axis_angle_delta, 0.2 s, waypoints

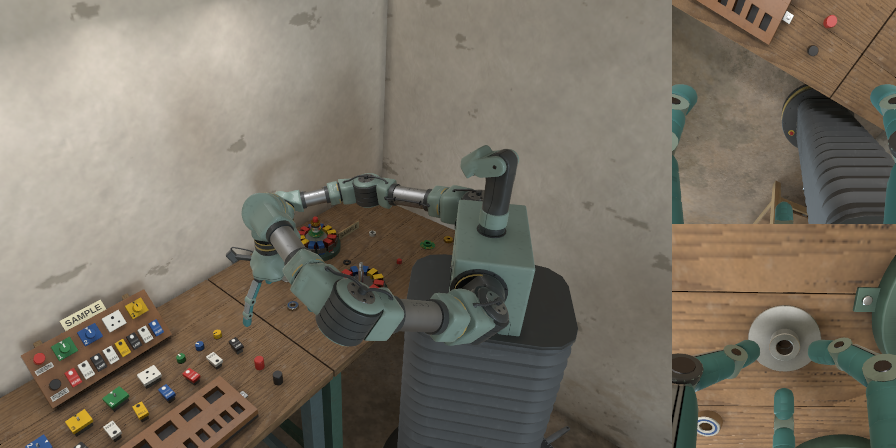R 652 -275 59, 0 0 -100, -86 -51 0, 46, tips 0 -31 147, 27 15 146, -27 16 147. L 490 263 380, 0 0 -100, 50 -86 0, 142, tips 0 82 147, 71 -41 147, -71 -41 147. Base. Camera 144 1078 1159, 20 -81 -55, -97 -23 -2

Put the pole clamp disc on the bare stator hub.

right position: 0.2 0.0 -0.2; rotation: -0.30 -0.95 0.10 0.3; gripper: 4.6; thumb: 0.0 0.0 0.0; index: 0.0 0.0 0.0; middle: -0.1 0.0 0.0
left position: 0.0 0.0 0.0
base: 0.0 0.0 0.0
